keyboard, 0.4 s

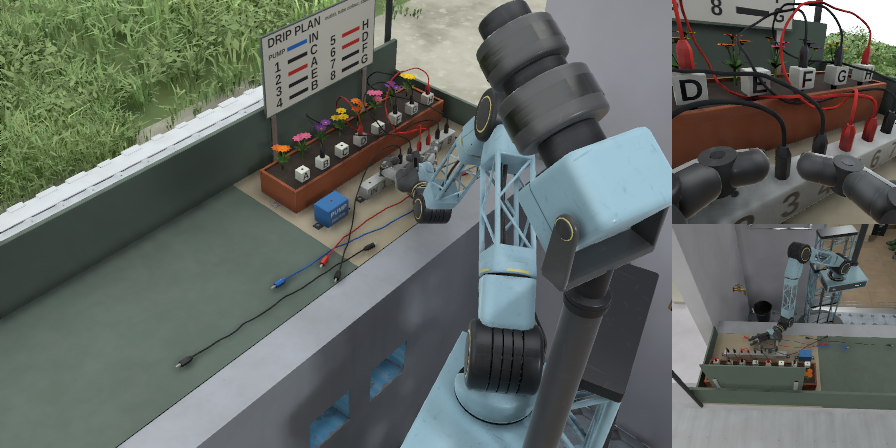R 197 1296 1804, -22 10 97, 97 -1 22, 20, tips 0 -23 158, 30 103 173, 0 20 160, -30 102 173. Camera 2276, 0 65 76, 100 0 0

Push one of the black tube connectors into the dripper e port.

> d9 r47 s59 k11 q1 j1 z3 thumb 0 3 -1 index 0 11 -8 middle 0 -2 -1 ring 0 13 -9
